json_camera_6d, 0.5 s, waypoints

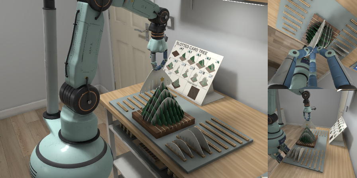R 111 -106 1362, 1 87 49, 50 42 -75, 0, tips 0 -8 147, 6 5 146, -6 5 146. Base. Camera 797, -5 -90 -43
{"arm": {"position": [0.111, -0.106, 1.362], "rotation": [0.863, -0.260, 0.432, 0.505, 0.421, -0.754], "gripper": 0.000, "thumb": [0.000, -0.008, 0.147], "index": [0.006, 0.005, 0.146], "middle": [-0.006, 0.005, 0.146]}, "base": [0.000, 0.000, 0.000]}

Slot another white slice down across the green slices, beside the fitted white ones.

{"arm": {"position": [0.114, -0.093, 1.363], "rotation": [0.864, -0.262, 0.430, 0.503, 0.422, -0.754], "gripper": 0.000, "thumb": [0.000, 0.002, 0.141], "index": [-0.004, -0.002, 0.139], "middle": [0.004, -0.002, 0.139]}, "base": [0.000, 0.000, 0.000]}
